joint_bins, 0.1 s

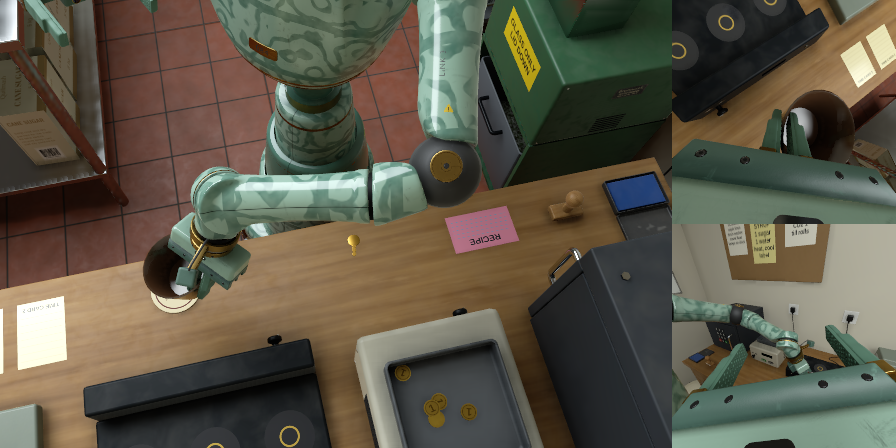R joints 34 34 -19 136 -117 63 -36, 368 -44 511, 30 95 -7, 93 -28 22, 110. L joints 67 35 -84 94 -151 77 41, 532 143 178, 41 -11 -91, -4 -99 10, 9. Torso joints 539. Camera 670 481 1100, -34 -21 -92, -54 84 0

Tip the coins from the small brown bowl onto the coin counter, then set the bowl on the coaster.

128 128 128 128 128 128 128 255 116 122 131 118 122 111 135 0 128
